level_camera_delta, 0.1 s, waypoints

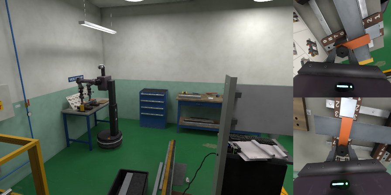R -1203 878 3318, 0 100 0, -2 0 -100, 36. L -1271 879 3064, -1 100 0, 72 0 -69, 37. Base. Camera 1052, 0 25 97, 100 0 0

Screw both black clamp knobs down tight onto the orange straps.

R500500500500500500490 L500500500500501500490 B500500500
